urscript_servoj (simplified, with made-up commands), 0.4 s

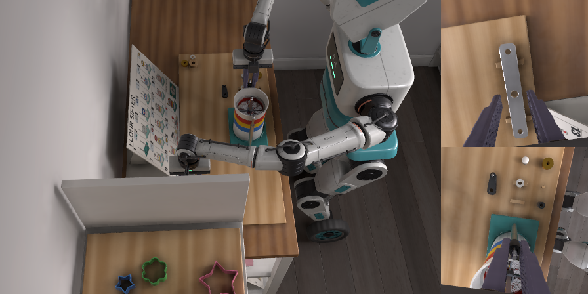R joints 126 14 -112 95 -55 78 -20, 414 -28 194, 0 0 -100, -100 0 0, 16. L joints 94 25 -105 42 103 -84 -74, 631 289 64, 0 -1 -100, 100 0 0, 41. Torso joints 327. Base. Camera 602 1020 1569, -5 -50 -86, -100 5 2
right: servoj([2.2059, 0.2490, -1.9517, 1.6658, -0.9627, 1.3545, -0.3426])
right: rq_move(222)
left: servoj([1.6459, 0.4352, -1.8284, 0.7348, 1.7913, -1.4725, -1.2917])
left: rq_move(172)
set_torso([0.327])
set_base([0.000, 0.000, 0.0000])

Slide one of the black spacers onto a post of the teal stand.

right: servoj([2.2069, 0.2500, -1.9511, 1.6665, -0.9623, 1.3550, -0.3425])
right: rq_move(198)
